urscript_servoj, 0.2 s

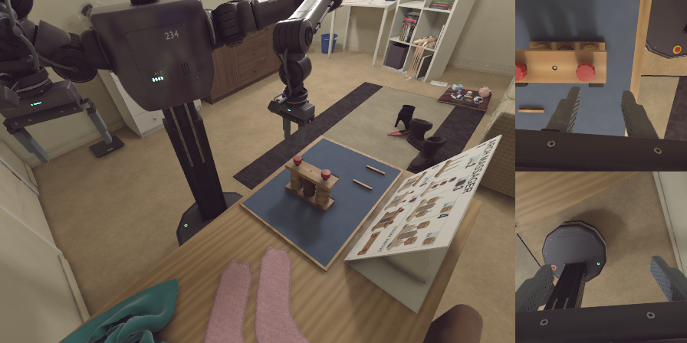R joints -12 133 37 127 -75 44 152, 368 -249 397, 0 0 -100, 0 -100 0, 110. L joints 121 66 -122 126 -80 7 -107, 378 278 223, 0 0 -100, -96 -27 0, 46. Torso joints 773. Base. Camera 901 -57 662, -68 26 -68, 43 90 -9
servoj([-0.2057, 2.3232, 0.6427, 2.2099, -1.3061, 0.7678, 2.6486]) # right
rq_move(0) # right
servoj([2.1077, 1.1569, -2.1359, 2.1997, -1.3969, 0.1280, -1.8760]) # left
rq_move(148) # left
set_torso([0.773])
set_base([0.000, 0.000, 0.0000])

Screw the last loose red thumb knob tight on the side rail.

halt
